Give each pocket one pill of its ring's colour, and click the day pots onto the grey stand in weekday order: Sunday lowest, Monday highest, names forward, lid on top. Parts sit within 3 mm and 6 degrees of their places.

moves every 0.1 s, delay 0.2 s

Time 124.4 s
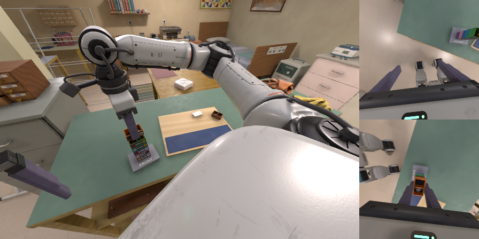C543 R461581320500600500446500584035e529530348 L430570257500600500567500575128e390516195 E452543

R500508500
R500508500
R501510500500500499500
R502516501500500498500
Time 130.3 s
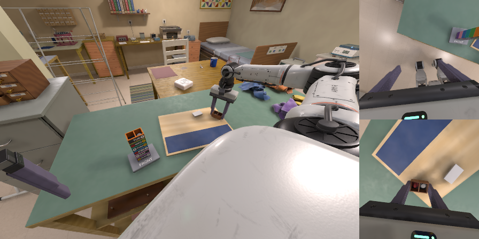C543 R557618385500600500420500561057e600535326 L430570257500600500567500575128e390516195 E452543

hold
R496498498500502500500
R490494494500505500500
R478486485500512500500
R466478476500520500500
R458473471500525500500
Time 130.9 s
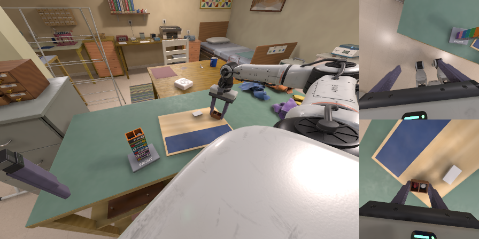C543 R555617384500600500423500563057e600535326 L430570257500600500567500575128e390516195 E452543

R453471468499527500500
R452470467499528501500
R452470466499528501500
R452471466499528501500e475501520
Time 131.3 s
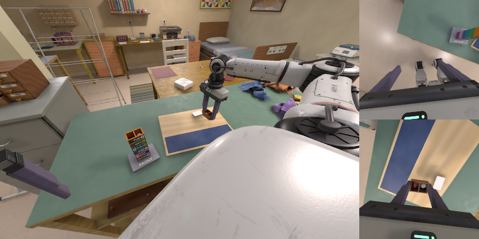C543 R537606372500600501449499586057e598535328 L430570257500600500567500575128e390516195 E452543

R451471467499528500500e469497523 Le500498500
R451470467499528500500
R452470468500529500500
R452471467500529500500
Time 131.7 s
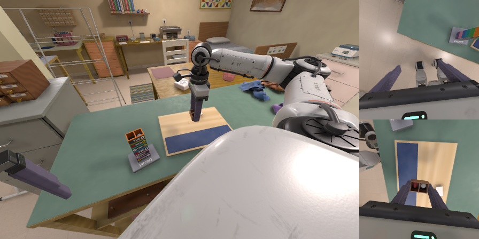C543 R516594357500600500489500599057e587536336 L431570257500600500567500575128e390516195 E452543

R452471467500528501500
R452474466499528501500e448486514
R452478467499529501500e445482509
R452485467500529500500
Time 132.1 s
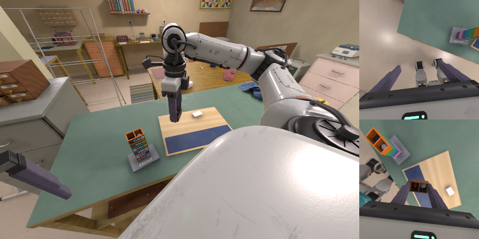C543 R494580343500600501531499595057e566533346 L431570257500600500567500575128e390516195 E452543

R453493467500528501500e449483500
R456498469500526501500e455481496
R461499474500523501500e461485494
R473501482500515501500
